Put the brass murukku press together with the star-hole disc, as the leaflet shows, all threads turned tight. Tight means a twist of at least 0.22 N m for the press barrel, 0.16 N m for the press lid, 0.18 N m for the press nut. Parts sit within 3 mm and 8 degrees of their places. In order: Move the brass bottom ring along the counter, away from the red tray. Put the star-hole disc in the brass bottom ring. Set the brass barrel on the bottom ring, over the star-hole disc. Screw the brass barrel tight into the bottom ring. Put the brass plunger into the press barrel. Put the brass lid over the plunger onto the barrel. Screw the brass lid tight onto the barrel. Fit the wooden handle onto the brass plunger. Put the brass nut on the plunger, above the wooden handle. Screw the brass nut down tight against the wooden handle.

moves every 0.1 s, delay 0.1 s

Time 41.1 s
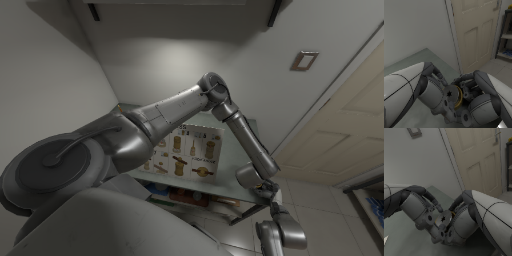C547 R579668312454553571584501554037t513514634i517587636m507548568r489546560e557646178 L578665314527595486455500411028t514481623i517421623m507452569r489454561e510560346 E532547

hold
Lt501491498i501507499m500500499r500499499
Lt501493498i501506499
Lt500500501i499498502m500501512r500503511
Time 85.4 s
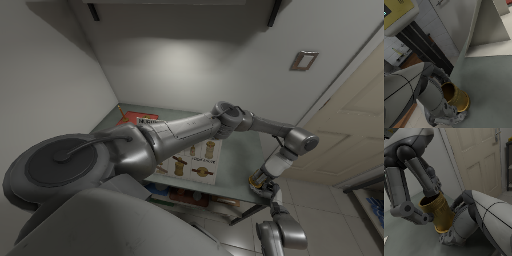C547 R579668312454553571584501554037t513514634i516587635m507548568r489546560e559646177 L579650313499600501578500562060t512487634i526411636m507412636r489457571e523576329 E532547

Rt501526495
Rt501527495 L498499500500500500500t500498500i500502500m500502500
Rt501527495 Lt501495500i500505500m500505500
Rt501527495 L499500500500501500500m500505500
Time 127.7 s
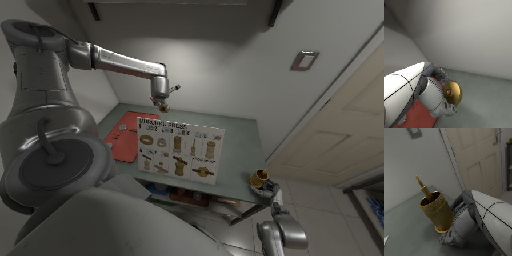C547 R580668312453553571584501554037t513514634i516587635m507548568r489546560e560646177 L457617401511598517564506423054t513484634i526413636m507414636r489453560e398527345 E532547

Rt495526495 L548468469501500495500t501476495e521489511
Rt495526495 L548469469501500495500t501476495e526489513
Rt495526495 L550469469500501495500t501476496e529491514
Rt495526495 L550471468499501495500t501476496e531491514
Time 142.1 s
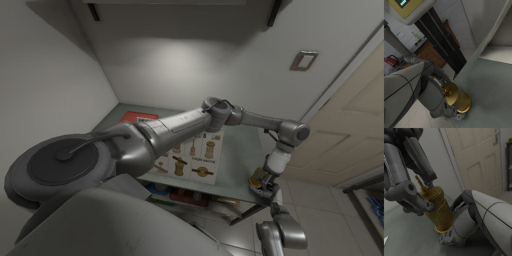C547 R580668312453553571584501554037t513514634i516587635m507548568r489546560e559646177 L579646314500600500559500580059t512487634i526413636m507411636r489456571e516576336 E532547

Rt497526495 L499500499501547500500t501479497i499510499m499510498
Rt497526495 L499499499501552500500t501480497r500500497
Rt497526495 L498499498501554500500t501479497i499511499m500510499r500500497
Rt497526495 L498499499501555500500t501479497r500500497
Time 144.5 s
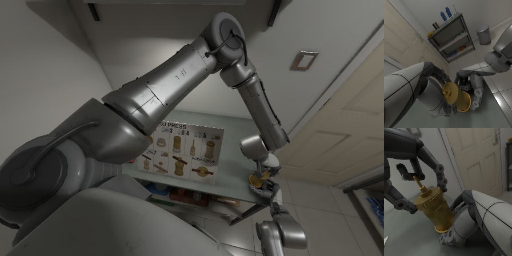C547 R579668312454552571584501554037t513514634i517587635m507548568r489546560e559646178 L578646313501600500400501494055t513484634i526414636m507413635r489454560e512525342 E532547

Rt498526495 Lt500480497
Rt498526495 Lt500479497
Rt498526495 Lt500479497
Rt498526495 Lt500479497
Rt498526495 Lt500488499i499506499m500506499
Rt498526495 L498500502500498500500t500499500i500501500m500501500
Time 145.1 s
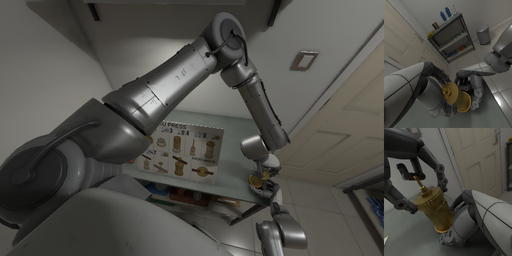C547 R579668312453553571584501554037t513514634i517587635m507548568r489546560e559646178 L579646313500600501400500494055t513485634i526414636m507413635r489454560e512525341 E532547

Rt498526495 L497500502500497500500t500501500i500499500m500499500
Rt498526495 L497500501499497500500
Rt498526495 L498500500499492500500t500501500i499500500m500499500
Rt498526496 L498499500500483499500i499500500m500499500
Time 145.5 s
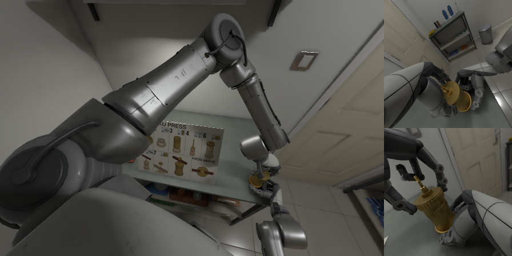C547 R579668312453553571584501554037t513514634i517587635m507548568r489546560e559646177 L578646314500600500401500490059t513486634i527411636m507411635r489454560e512525342 E532547

Rt498526496 L498499499500471499500t499504500i500497500m500496500
Rt498526495 L499499499500458500500t499505500i500495500m500495500r500502505e511517495
Rt498526495 L499500498499449500500i500496500m500497500r500503507
Rt498526495 L500500498500445500500i499499500r500502508
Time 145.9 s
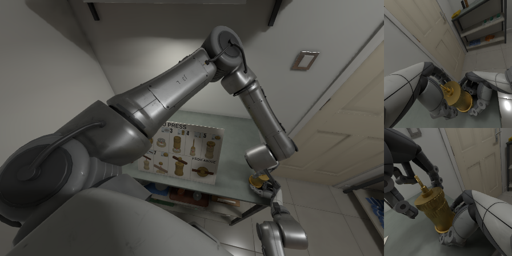C547 R580668312453553571584501554037t513514634i517587635m507548568r489546560e559646177 L578645314501600500417501444067t512490634i526407636m507407635r489455563e514531342 E532547

Rt498526496 L499500499500444500500r500501506
Rt498526496 L499499498500445500500i500501500r500500504
Rt498526495 L499499498500445500500t500499500
Rt498526495 L500500499500444501500
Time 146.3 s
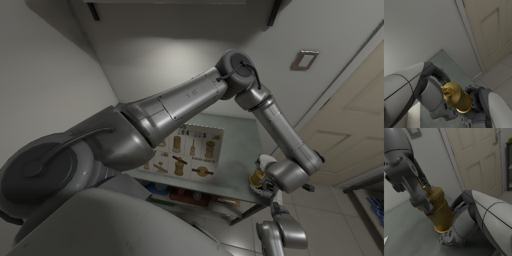C547 R579668312453553571584501554037t513514634i517587635m507548568r489546560e559646177 L578645314501600500483500402068t512492634i526407636m507407635r489457571e522541336 E532547

Rt498526495 L500500499500444501500
Rt498526496 L499500499500445500500
Rt498526496 L499500499500445500500
Rt498526495 L499500500500445500500
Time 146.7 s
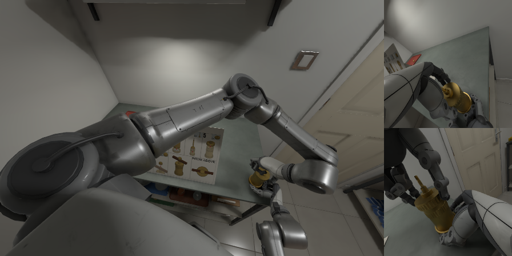C547 R579668312453553571584501554037t513514634i517587635m507548568r489546560e559646178 L578645314501600500560500420068t512491634i526407636m507407635r489457571e528553329 E532547

Rt498526495 L499500500500446500500
Rt498526495 L499500500499446499500
Rt498526495 L499500501499446499500
Rt498526496 L499500501500446499500
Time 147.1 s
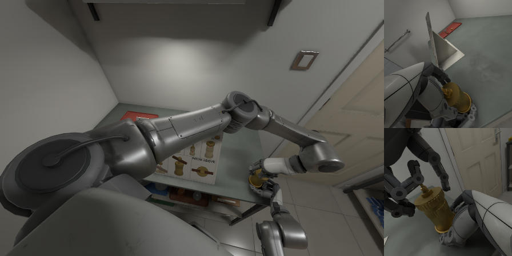C547 R579668312453553571584501554037t513514634i517587635m507548568r489546560e558646178 L578645313501600500599499489068t512491634i526407636m507407635r489457571e528565326 E532547

Rt498526496 L499499500500445500500
Rt498526495 L498499500499445500500
Rt498526495 L498500501499450499500
Rt498526495 L498500501500458499500
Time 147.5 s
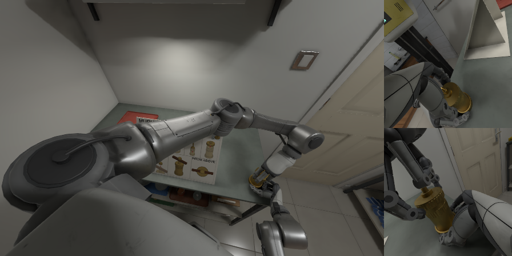C547 R579668312453553571584501554037t513514634i517587635m507548568r489546560e559646177 L578645313500600500577500564068t512491634i526407636m507407635r489457571e522574331 E532547

Rt498526496 L499499501500470499500
Rt498526496 L499499500500486499500
Rt498526495 L499499499
Rt498526495
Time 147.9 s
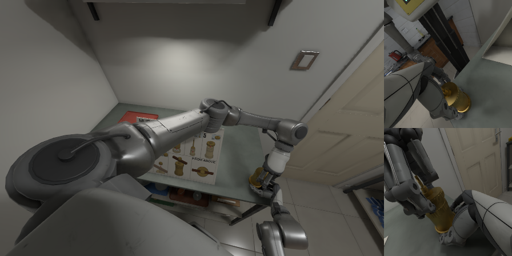C547 R580668312453553571584501554037t513514634i517587635m507548568r489546560e559646177 L579646314500600500550500587068t512491634i526407636m507407635r489457571e514578338 E532547

Rt498526495
Rt498526496 Lt500498500i500502500m500503500
Rt498526496 Lt501496500i500504500m500505500
Rt498526495 L499499500500501499500t501496500i500504500m500505500
Rt498526495 L499499499500502500500t501496500i500504500m500505500
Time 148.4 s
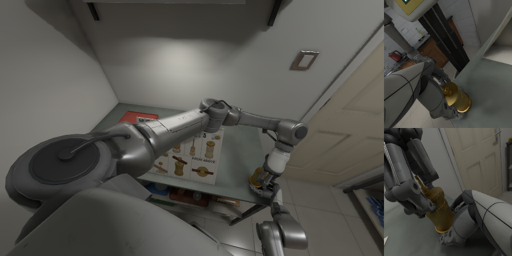C547 R579668312453553571584501554037t513514634i517587635m507548568r489546560e559646177 L579645314500600500550500586063t512489634i526409636m507409635r489457571e513578338 E532547

Rt498526495 L499499499500503500500t501496500i500505500m499500500
Rt498526496 L499499500500505500500t501496500
Rt498526496 L499499500500511500500t500497500i500501500m500503500
Rt498526496 L499500500500522500500t500489499i499505499m500507499r500500498
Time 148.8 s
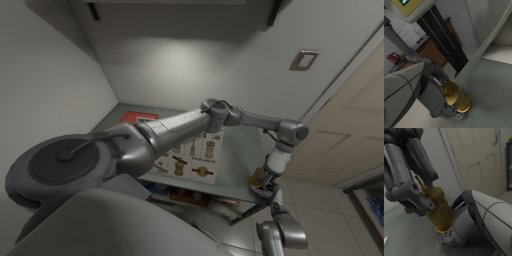C547 R579668312453553571584501554037t513514634i517587635m507548568r489546560e559646177 L579645314501600500556500583058t513486634i526412636m506410635r489457571e516577336 E532547

Rt498526495 L499500499501534500500t501482498i499509499m500510498r500500497
Rt498526495 L499499499501545500500t501480497i499510499m500510498r500500497
Rt498526495 L498499499501551500500t501479497i499511499m500511498r500500497
Rt498527495 L498499499501554500500t501479497i499511499r500500497
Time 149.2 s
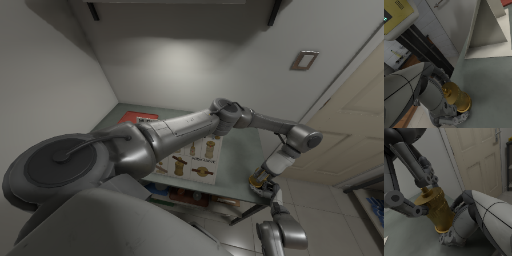C547 R579668312453553571584501554037t513514634i517587635m507548568r489546560e559646177 L579646313501600500586499551055t513485634i526414635m506413635r489457568e523573330 E532547

Rt498527495 L498499499501554500500t501479497r500500497
Rt498527495 L498499499501554500500t501478496r500499497
Rt498526495 L498500499501554500500t501478496r500499497
Rt498526495 L498500500501554500500t501479496r500499497
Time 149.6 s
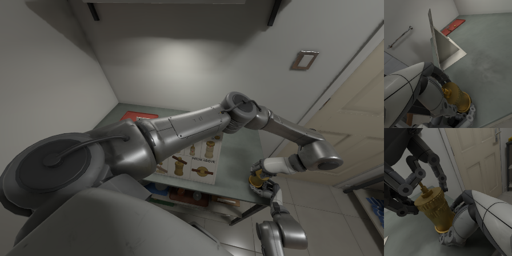C547 R579668312453552571584501554037t513514634i517587635m507548568r489546560e558646177 L579646313501600500597499475055t513485634i526414635m506413635r489456564e528564326 E532547

Rt498526495 L497499500501554500500t501479497
Rt498526495 L497499500501554500500t501479497r500499498
Rt498526495 L497500500501554500500t501478497i499509499
Rt498526495 L497500500501554500500t501478497r500498499
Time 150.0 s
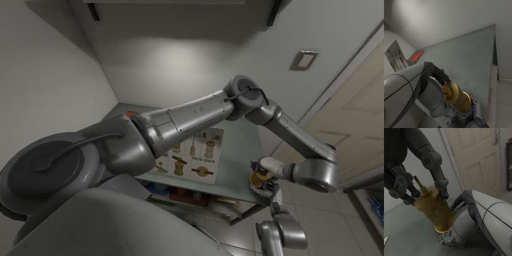C547 R579668312454552571584501554037t513514634i517587635m507548568r489546560e558646178 L579646314501600500550499413055t513485634i526415635m507414635r489455561e528553329 E532547

Rt498526496 L497500500501554500500t501478497
Rt498526496 L497500500500553500500t501478497
Rt498526495 L497500501500553500500t501478497
Rt498526495 L497500501500554500500t501478497
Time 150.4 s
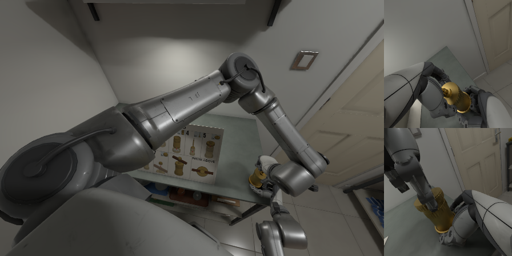C547 R579668312454552571584501554037t513514634i517587635m507548568r489546560e558646178 L579646314501600500474501404055t513485634i526415635m507414635r489453560e523541334 E532547

Rt498526495 L498500501500554500500t501478497
Rt498526495 L498500501500554500500t501478497
Rt498526496 L497500502500550500500t501478497
Rt498526496 L497500502500542499500t501478497e489482505
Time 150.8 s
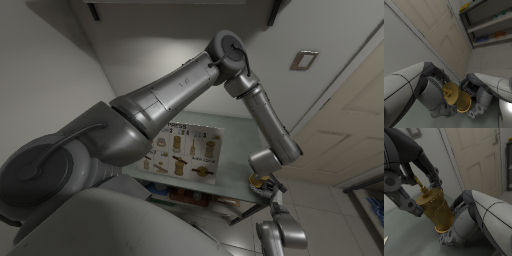C547 R580668312454552571584501554037t513514634i517587635m507548568r489546560e559646178 L579646313500600501413500451055t513485634i526415635m507414635r489453560e514532342 E532547

Rt498526495 L498500502499529499500t501478496
Rt498526495 L498500501499514500500t501478496
Rt498526495 Lt501478497
Rt498526495 Lt501479497i498511499
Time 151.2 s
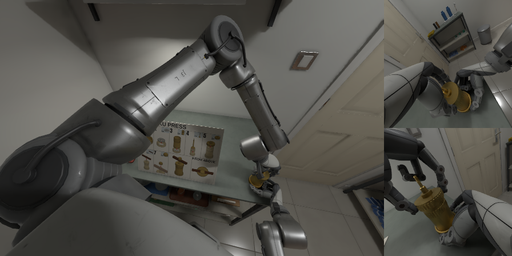C547 R579668312453552571584501554037t513514634i517587635m507548568r489546560e559646178 L578646313501600501400501494055t513484634i526414635m507413635r489453560e512526342 E532547

Rt498526495 Lt501479497
Rt498526496 L499499500500500500500t501479497
Rt498526496 Lt501479497
Rt498526495 Lt501479497
Rt498526495 Lt501479497
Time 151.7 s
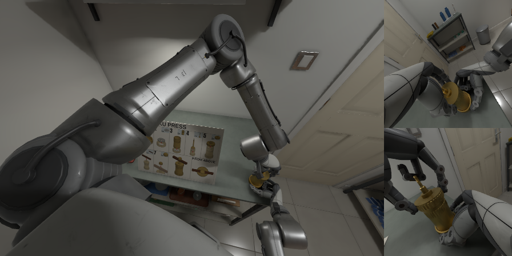C547 R580668312453553571584501554037t513514634i517587635m507548568r489546560e559646178 L578646313501600501400501495055t513484634i526414636m507413635r489453560e512526342 E532547

Rt498527495 L498500501t500486498i499507499m500507499
Rt498526496 L498500501499498500500t500497500i500502500m500502500
Rt498526496 L498500502499497500500t500501500i500499500m500499500
Rt498526495 L499500502499496500500
Rt498526495 L499500501499493500500t500501500i499500500m500499500
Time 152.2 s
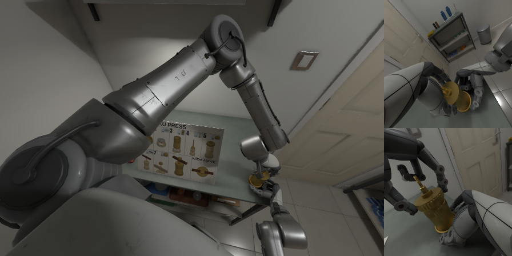C547 R579668312453552571584501554037t513514634i517587635m507548568r489546560e559646178 L578646314500600501400501493058t513486634i527411636m507411636r489453560e512526342 E532547

Rt498527495 L498499499499485499500t500501500i499500500
Rt498527496 L498499499499474499500t499504500i500497500m500496500
Rt498526495 L499499499499460500500t499505500i500495500m500495500r500502504e509519497
Rt498526495 L499500499500450500500m500497500r500503507
